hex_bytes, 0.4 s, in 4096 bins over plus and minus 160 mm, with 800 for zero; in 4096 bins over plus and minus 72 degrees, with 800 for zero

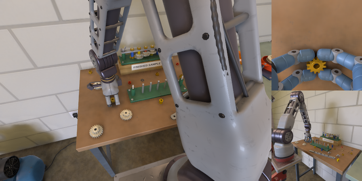R -113 500 387, 0 100 0, -27 0 96, 3, tips 18 -10 129, 18 8 129, -18 9 129, -18 -9 129. Base. Head -15 48. Camera 497, 0 74 68, 100 0 0

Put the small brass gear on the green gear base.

7A4802607800800800FFF800800800800800800800800800800800800800800800800800
